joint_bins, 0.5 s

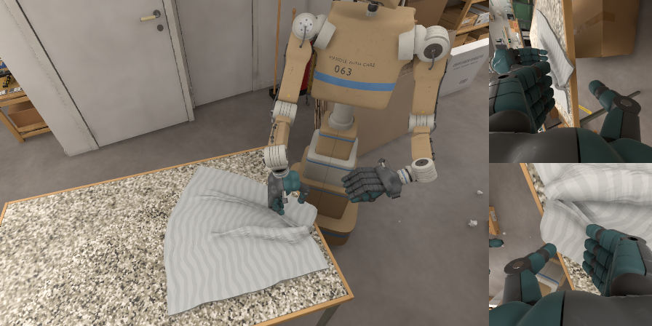R joints 39 5 71 24 -108 87, 576 -124 87, -7 25 -96, 30 -92 -26, 57, tips 0 -43 180, 43 40 184, 14 40 184, -14 40 184, -43 40 184. L joints -2 15 102 71 -74 -67, 456 113 89, 32 -81 -49, -22 43 -87, 74, tips 0 52 181, 43 -48 183, 14 -48 183, -14 -48 183, -43 -48 183. Torso joints 547. Camera 1260 -39 1049, -63 -25 -74, -35 94 -3

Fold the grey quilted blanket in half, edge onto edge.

114 173 145 166 117 49 94 128 128 128 128 128 128 128 128 128 128 128 128 128 128 128 133 114 106 124 126 110 121 128 128 128 128 128 128 128 128 128 128 128 128 128 128 128 128
